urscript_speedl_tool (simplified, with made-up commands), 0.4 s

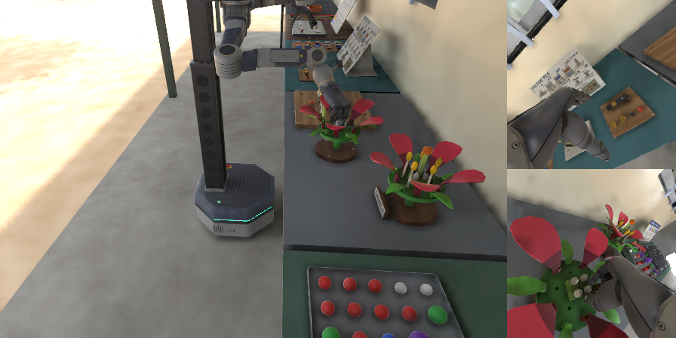R 295 542 1041, 2 100 1, 63 -1 -78, 5, tips 16 32 124, 16 60 125, 7 45 63, -10 43 56, -22 42 51. L 267 407 1946, -1 100 0, -100 -1 8, 96, tips 15 12 123, 21 -106 124, 4 -106 125, -13 -107 122, -28 -104 102. Base. Camera 1519, -1 58 81, 100 2 0

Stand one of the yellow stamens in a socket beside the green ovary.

right: speedl(in_tool([0.005, -0.005, -0.074, 0.00, 0.00, 0.00]), a=5)
right: rq_move(215)
right: set_thumb([0.000, -0.014, 0.000])
right: set_index([-0.001, 0.013, 0.000])
right: set_middle([0.000, 0.000, 0.012])
right: set_ring([0.000, -0.006, 0.012])
right: set_little([0.000, -0.005, 0.012])
left: speedl(in_tool([0.000, 0.000, 0.000, 0.00, 0.00, 0.00]), a=5)
left: rq_move(0)
left: set_thumb([0.000, 0.000, 0.000])
left: set_index([0.000, 0.000, 0.000])
left: set_middle([0.000, 0.000, 0.000])
left: set_ring([0.000, 0.000, 0.000])
left: set_little([0.000, 0.000, 0.000])
set_base([0.000, 0.000, 0.000])
